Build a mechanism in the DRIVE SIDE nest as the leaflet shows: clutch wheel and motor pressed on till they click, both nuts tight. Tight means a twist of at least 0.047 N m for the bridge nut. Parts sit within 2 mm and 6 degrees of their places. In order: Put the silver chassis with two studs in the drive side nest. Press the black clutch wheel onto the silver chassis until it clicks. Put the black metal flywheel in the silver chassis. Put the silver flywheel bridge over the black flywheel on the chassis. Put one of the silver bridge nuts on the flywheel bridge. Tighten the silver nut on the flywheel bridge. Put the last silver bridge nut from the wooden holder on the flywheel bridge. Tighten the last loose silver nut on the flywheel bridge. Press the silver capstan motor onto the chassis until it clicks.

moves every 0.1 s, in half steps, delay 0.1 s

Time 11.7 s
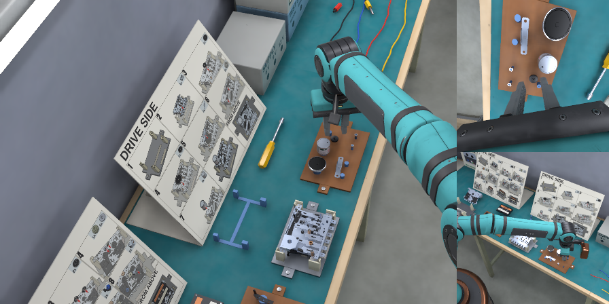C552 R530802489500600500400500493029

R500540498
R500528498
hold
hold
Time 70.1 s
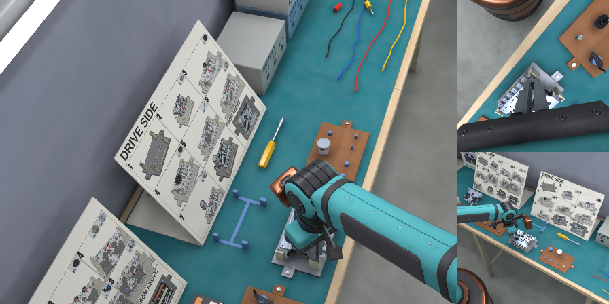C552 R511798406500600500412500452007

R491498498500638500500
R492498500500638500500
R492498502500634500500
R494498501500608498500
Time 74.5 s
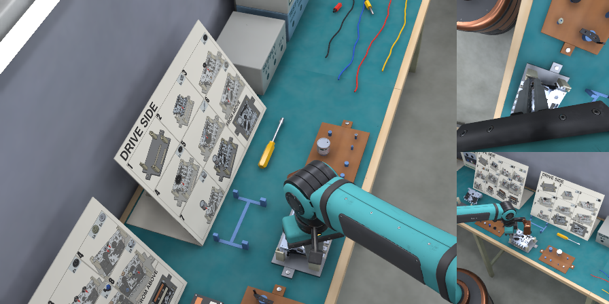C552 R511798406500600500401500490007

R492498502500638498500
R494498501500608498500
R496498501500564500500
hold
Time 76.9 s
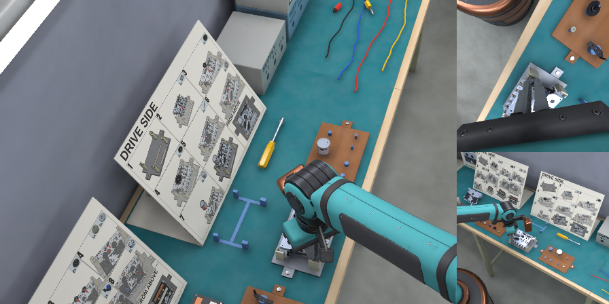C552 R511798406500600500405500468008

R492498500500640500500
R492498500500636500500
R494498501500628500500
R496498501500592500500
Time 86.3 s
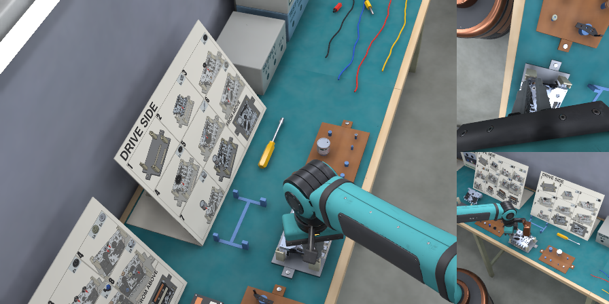C552 R511798406500600500401500483012

R502498500500468500489
hold
hold
hold
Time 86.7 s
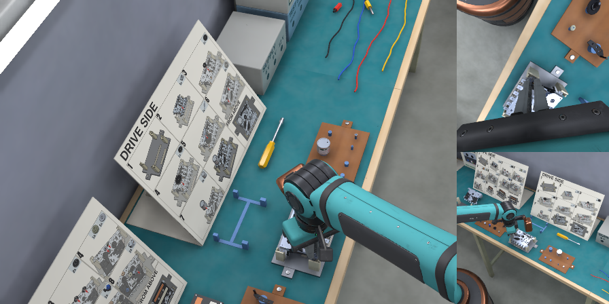C552 R511798407500600500409500459006

R502498498500504502500
R500498498500526502500
R500498498500550500500
R498498498500568500500
R498498498500572500500
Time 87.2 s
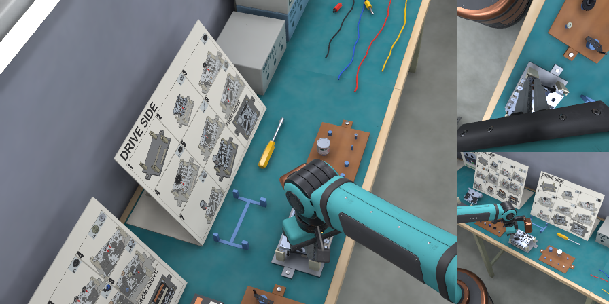C552 R511798407500600500405500469006

R498498498500554500500
hold
hold
R502498498500504500500
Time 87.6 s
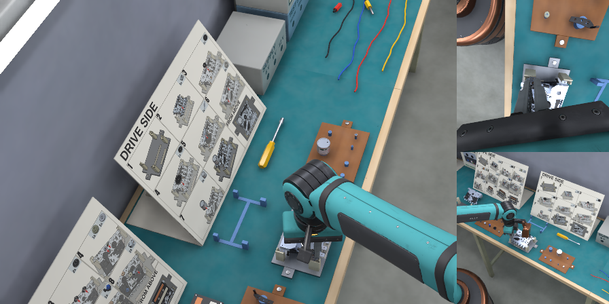C552 R511798407500600500400500501007

hold
hold
hold
R502498498500500500514
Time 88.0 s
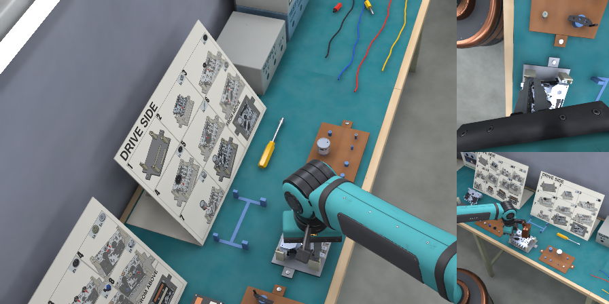C552 R511798407500600500400500503007

R502498500500500500505
hold
R500498500
hold
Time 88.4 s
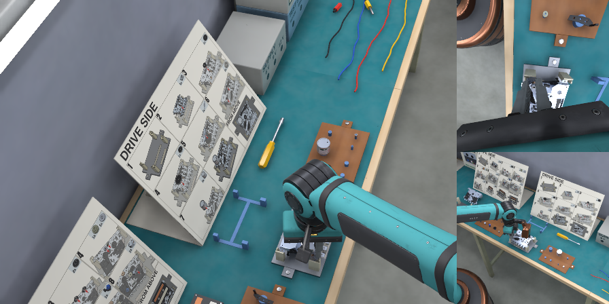C552 R511798407500600500400500503012

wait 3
R503478505502496500500
R508462517502494500500
R522462552500492500500
R535476590500494500505
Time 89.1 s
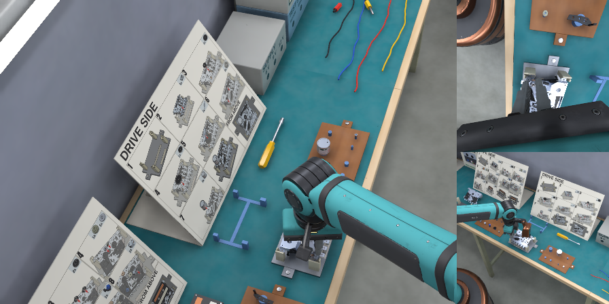C552 R511795408500600500400500501012

R546492619500494500500
R550498630500494500500
R553498632500494500500
R553498632502494500500
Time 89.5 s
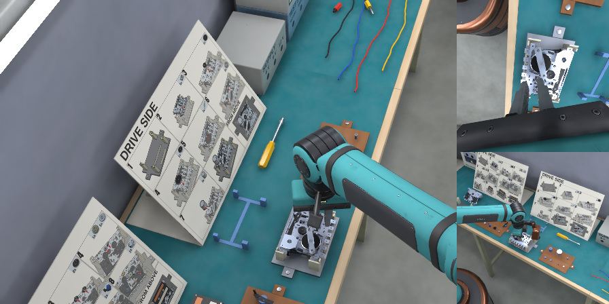C552 R517793424500600500400500498017

R553498632502494500500
R553498632502494500500
R553496633502494500500
R551498634502494500500
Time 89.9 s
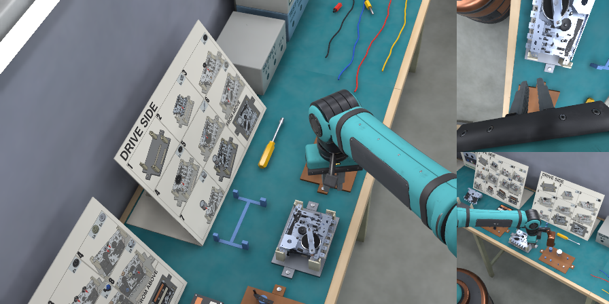C552 R525793446500600500400500494017

R551498634502494500500
R551498632
R551498632502494500500
R550500628
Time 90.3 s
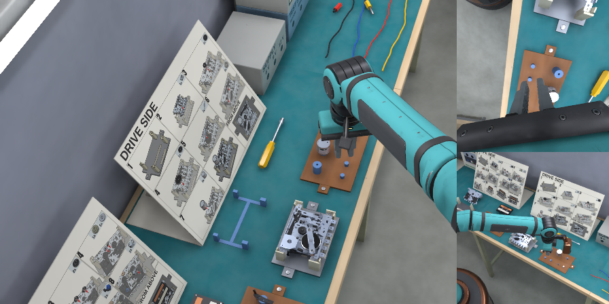C552 R535793471499600500400499491017

R544518613502492498500
R537536590502492498500
R523544556
R512538526502494500500
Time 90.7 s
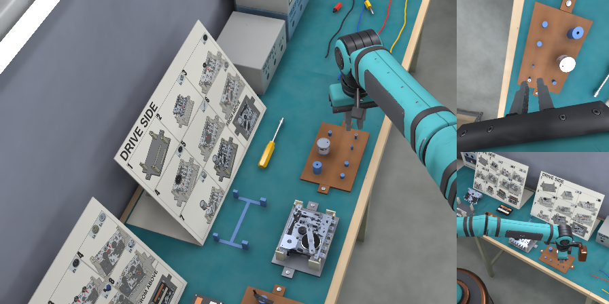C552 R541795488500600500401500487017

R504524507
R500512500
R500504500500500500500
hold
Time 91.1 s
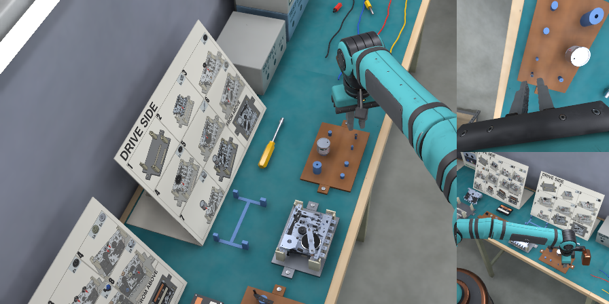C552 R542801491500600500401500485017

hold
hold
hold
R499512496
R501524496
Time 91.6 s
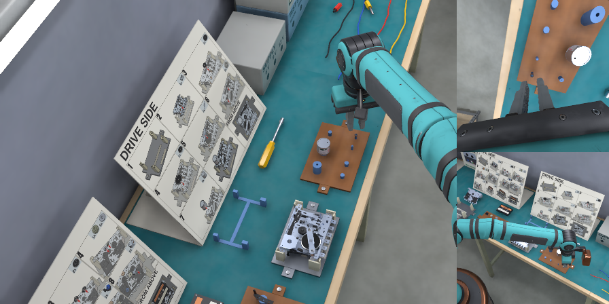C552 R542801492500600500401500485017

R501530496
R502526498
hold
R500506498
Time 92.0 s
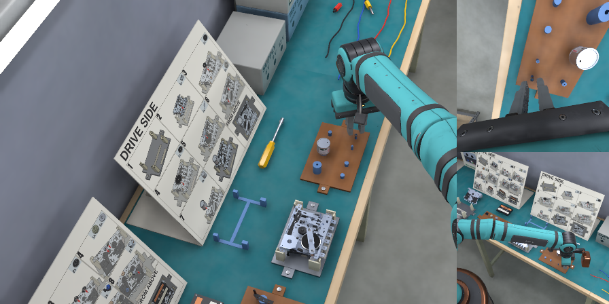C552 R542806491500600500401500485017

hold
R500498498500500500490
hold
hold
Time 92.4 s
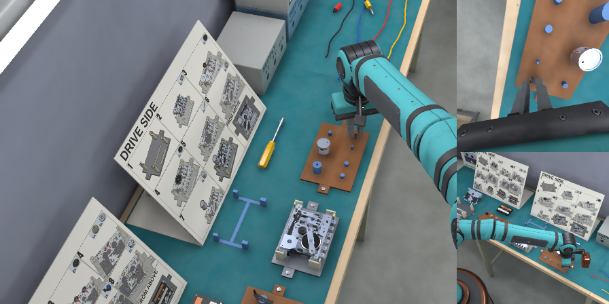C552 R542807491500600500401500485007

hold
R502496498500500500497
hold
hold
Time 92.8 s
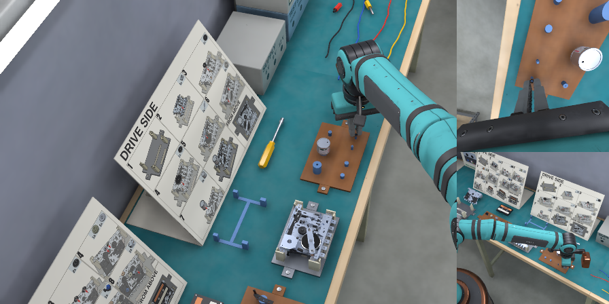C552 R542807492500600500401500485006

hold
R499474496502496500500
R498450490502490500500
R487424470502478500500
R473418445500468500500
R457436413500462500500
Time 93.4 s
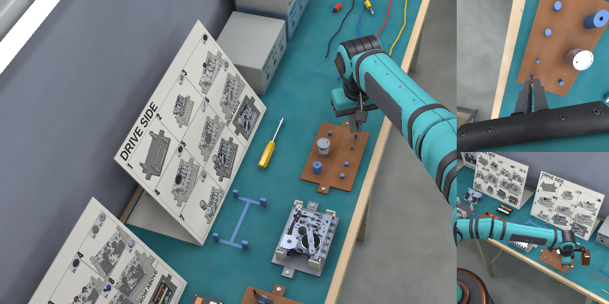C552 R542801490500600500402500480006

R446460389500462500500
R441482376500464502500
R437492371498466502500
R439496368498466500500
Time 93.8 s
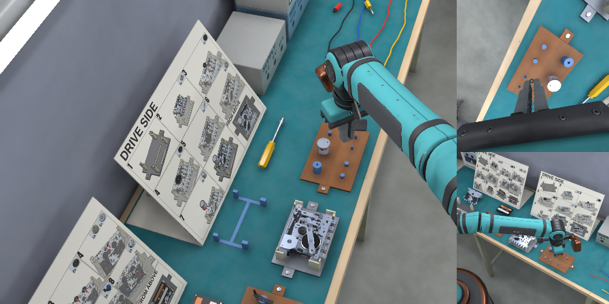C552 R534793475500600501408501460006

R439498368498468500500
R437498369500468500500
R437498369500468502500
R437498369500466502500
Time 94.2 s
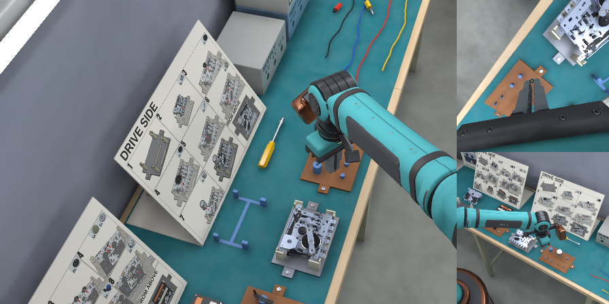C552 R524793454500600500418500443006

R437498371498466500500
R441498378498468500500
R446500389498472500500
R461506419498480500500
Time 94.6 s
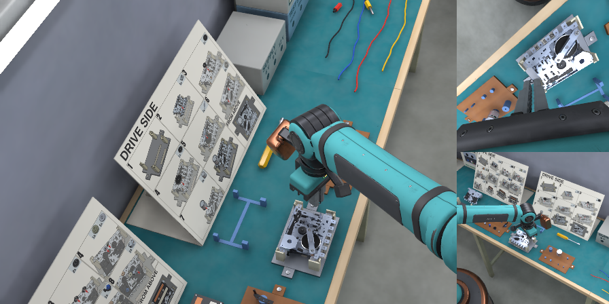C552 R514793433500600501430501428006

R476514448498488502500
R490514476
R497510488
R499502496500500500500
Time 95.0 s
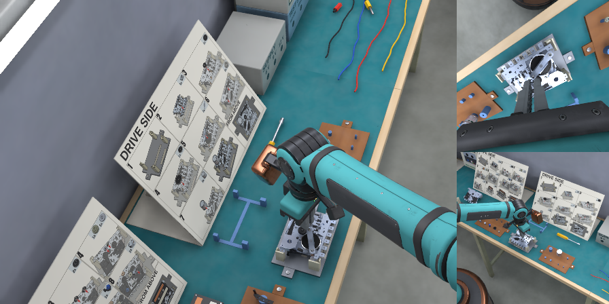C552 R509795422500600500437500422006

hold
hold
hold
hold
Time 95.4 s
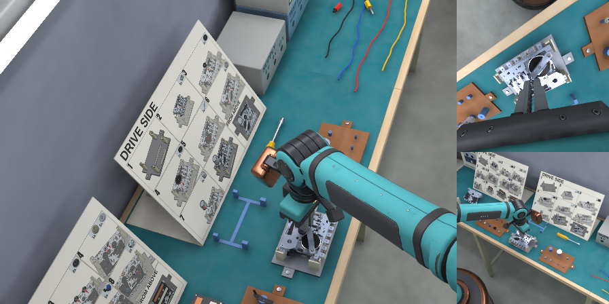C552 R508795422500600500437500422006

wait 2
R502502498
R502508498
R502512498
R502512500
hold
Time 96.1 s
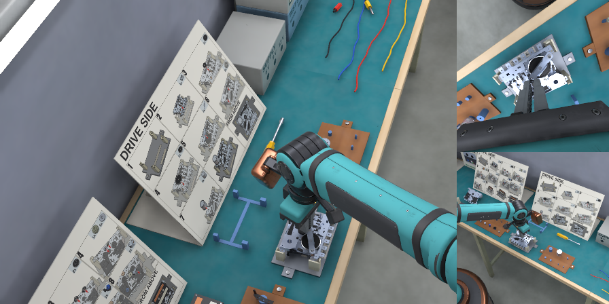C552 R508797422500600500437500422006

hold
hold
hold
R504500499500546500500
R507500503500592500500
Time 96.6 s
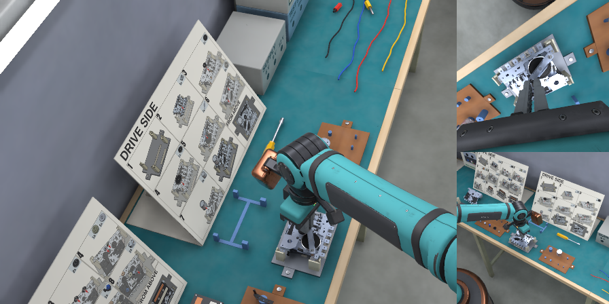C552 R509797422500600500434500425006

R509500502500628500500
R511500502500642500500
R510500500500646500500
R512500497500646498500
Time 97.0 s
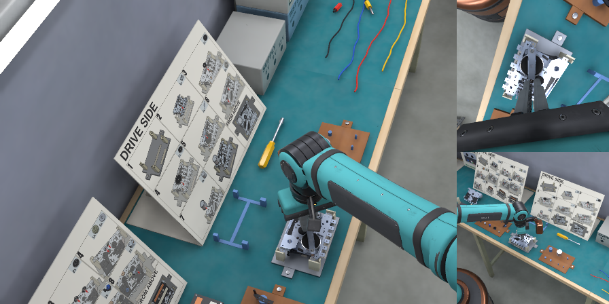C552 R510797423499600500402499481006

R511500495500644498500
R509498494500636498500
R507498494500602498500
R503498497500556498506
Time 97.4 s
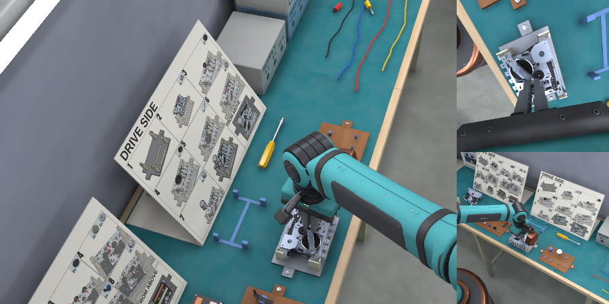C552 R511797422500600500422500562006

R500498498500488498500
R496498501500424500500
R494498501500382500500
R492498502500362500500
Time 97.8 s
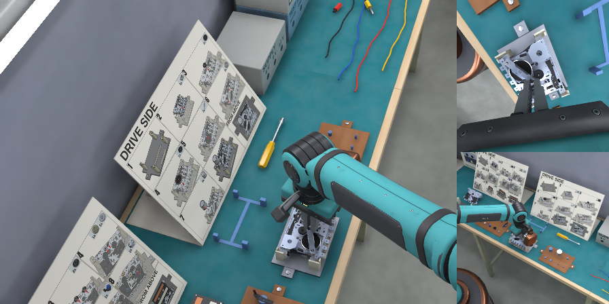C552 R511797422500600500413500550006

R492498500500356500500
R491498498500354502500
R493498495500356502500
R492498494500362502500
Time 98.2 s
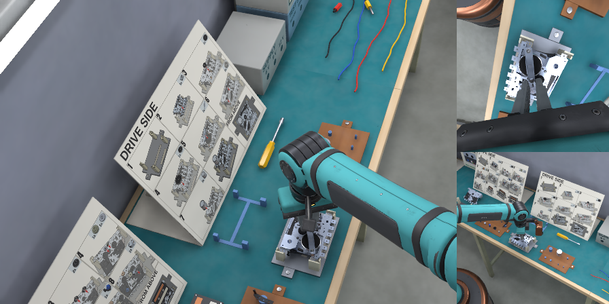C552 R509797423500600500404500471012

R494498493500392502500
R497498495500434502494
R502498498500498500500
R504498501500564500500
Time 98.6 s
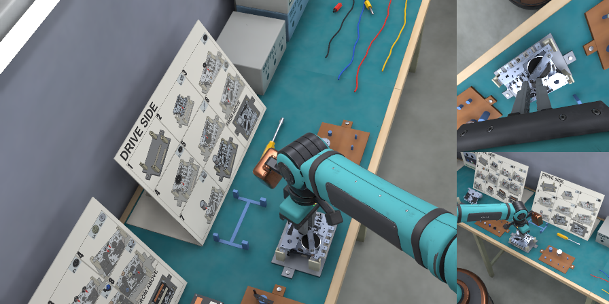C552 R508797422500600500435500424007

R507498505500612500500
R509498504500636500500
R511498502500644500500
R510498498500646500500
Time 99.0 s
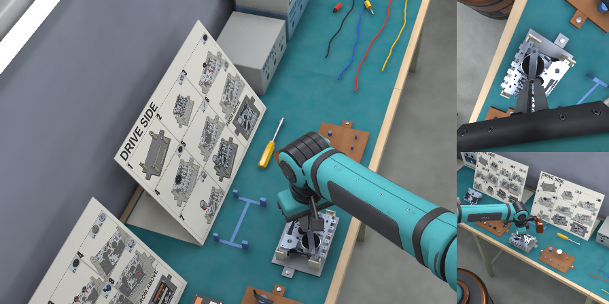C552 R509797423500600500404499473007

R512498497500644498500
R509498496500638498500
R509498494500616498500
R505498495500576498500
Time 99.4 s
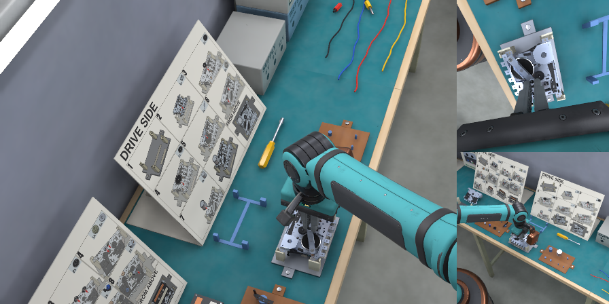C552 R511797422500600500414500551007

R502498498500516498505
R498498500500448500500
R494496501500396500500
R492496502502368500500
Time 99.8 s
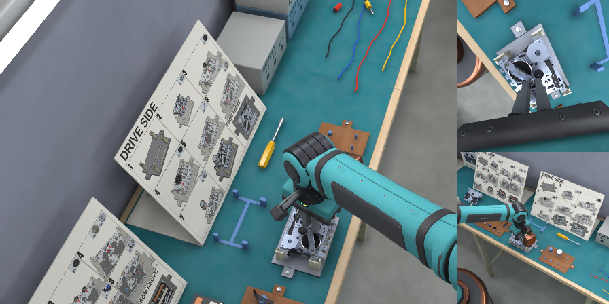C552 R511798422500600500417500556012

R492496500502358500500
R491498498500354500500
R491498496500356502500
R493498495500360502500
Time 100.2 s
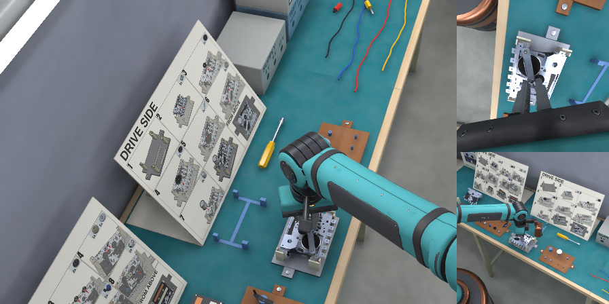C552 R509797423500600500405500469012

R494498493500376502500
R497498495500416500500
R500498498500468500495
R504498501500540500500
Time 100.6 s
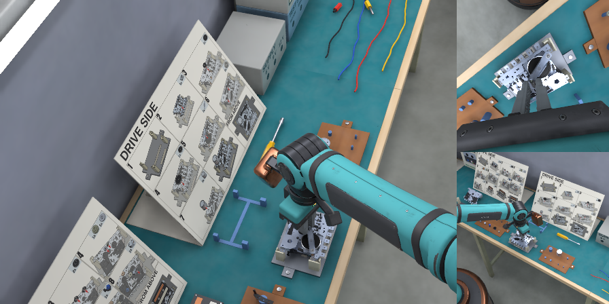C552 R509797422500600500434500425012

R507498503500594500500
R509498502500630500500
R511498502500642500497
R510498500500646500500
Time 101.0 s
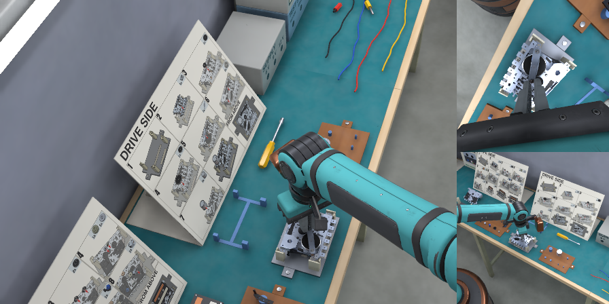C552 R509797423500600500406500465007

R512498497500646500500
R511498495500648498500
R509498494500634498500
R507498494500592498500
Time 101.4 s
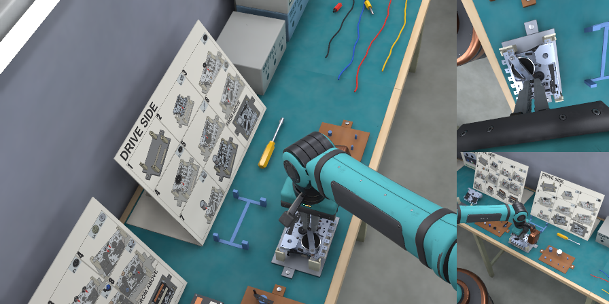C552 R511797422499600500411500546007

hold
hold
hold
hold
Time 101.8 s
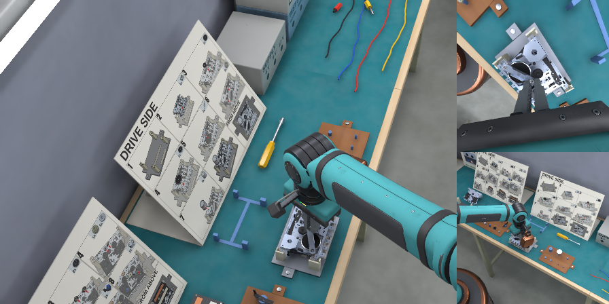C552 R511798422500600500429500571007

R498496500500454500505
R496496501500406500500
R492498502500370500500
R492498500500358500500
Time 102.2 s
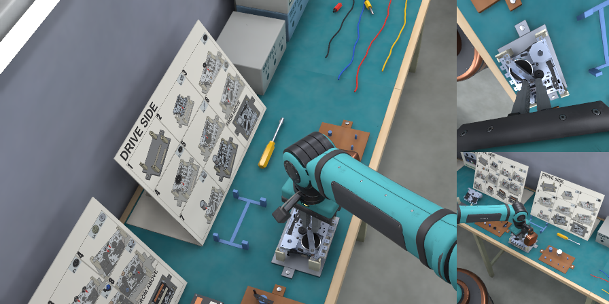C552 R511797423500600500407500537012

R491498498502356500500
R491498498502354502500
R491498496500358502500
R493498495500366500500
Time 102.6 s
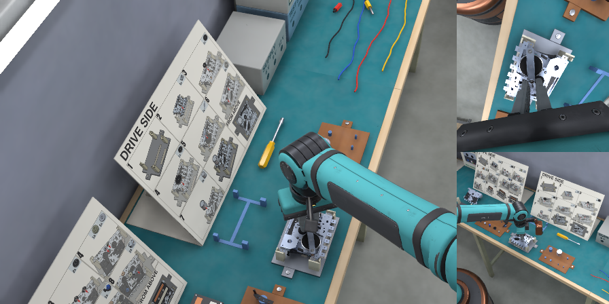C552 R509797422500600500406500467012

R495498495500400500500
R499498496500444500494
R502496498500512502500
R506498501500576502500
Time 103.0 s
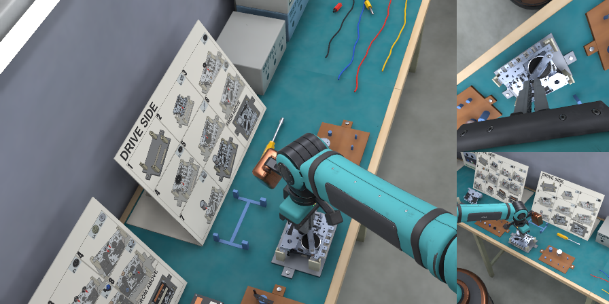C552 R508798422500600500435500424007

R509496502500618500500
R511498502500638500500
R510498500500644498500
R510498500500646498500
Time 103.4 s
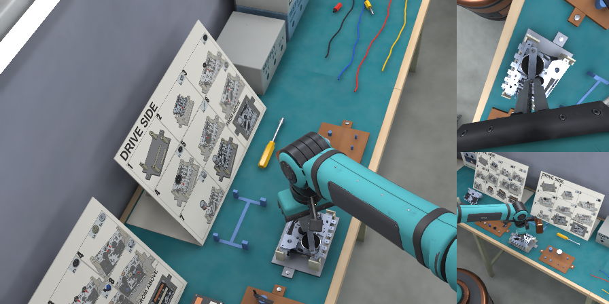C552 R510797423499600500403499477007

R510498498500644498500
R509498496500638500500
R507496494500608500500
R505496495500566500505
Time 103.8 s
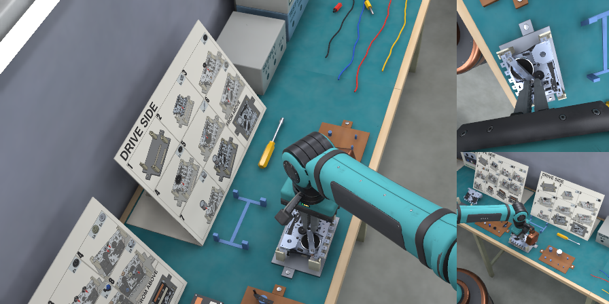C552 R511798422500600500420500560007

R502496498500502498500
R498498500500436498500
R494498501500388500500
R492498502500364500500
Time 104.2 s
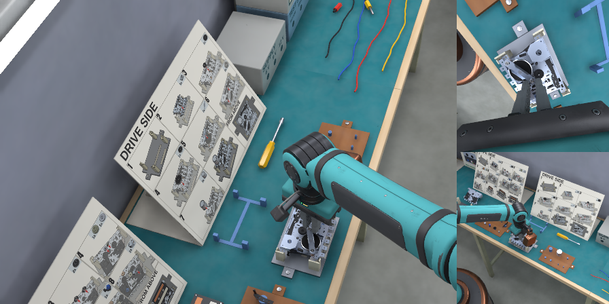C552 R511797422500600500415500553012

R492498500500356502500
R491498498500354502500
R491498496500356502500
R492498494502362502500
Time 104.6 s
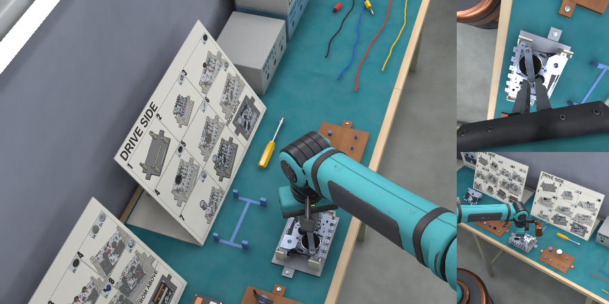C552 R510797423500600500403500475012

R494498493502384500500
R497498495500424500500
R500496498500484500495
R504498501500552500500
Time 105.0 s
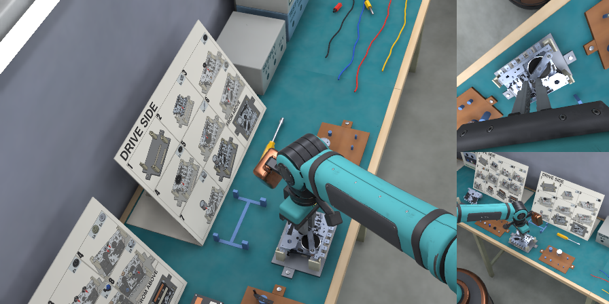C552 R509798422500600500435500424011

R507498503500604500500
R509496502500632500500
R511496502500642500497
R510496500500646500500
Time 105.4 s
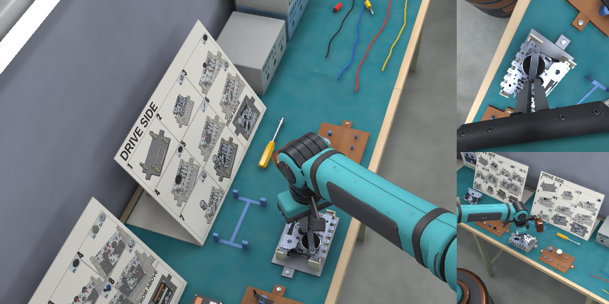C552 R509798423500600500405500469007

R510498498500644500500
R509498496500640500500
R509498494500624498500
R505496495500584498500
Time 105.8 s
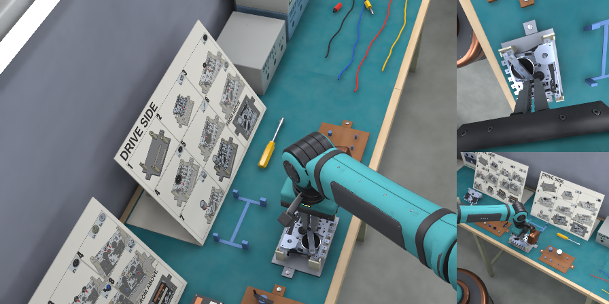C552 R511798422499600500412500548007

R503496497500532498505
R498496500500460500500
R496498501500406500500
R492498502500370500500
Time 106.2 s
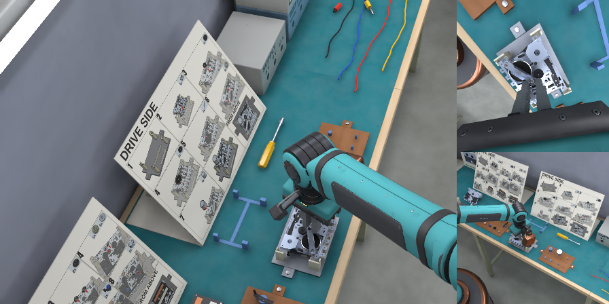C552 R511797422500600500414500551012

R492498500500358500500
R491498498500354502500
R491498496500354502500
R493498495500352502500
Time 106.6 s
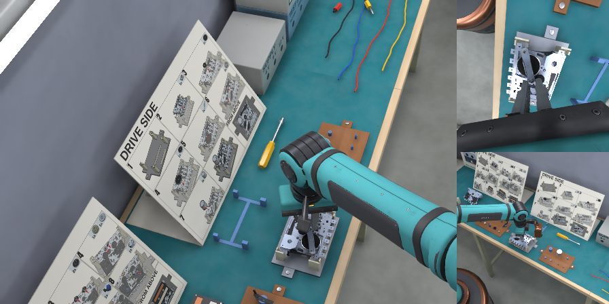C552 R510797423500600500402500483012

R493498495502366502500
R497498495500408502500
hold
R500498498500484500500
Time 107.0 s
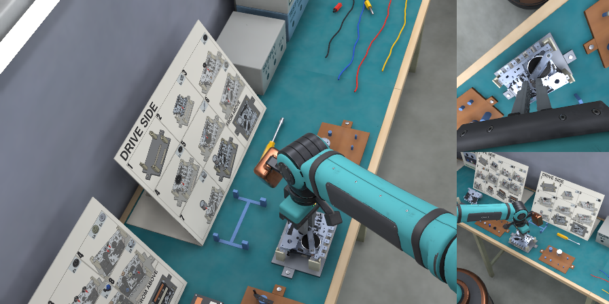C552 R509797422500600500435500424012

hold
hold
R504496501500546500494
R507496503500592500500
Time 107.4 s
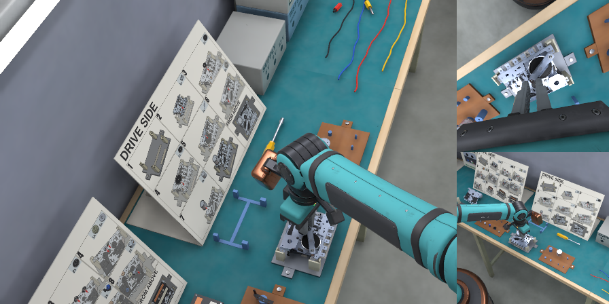C552 R508798422500600500434500425011

R509496502500628500500
R509498502500640500500
R510498500500644500500
R510498498500646498500
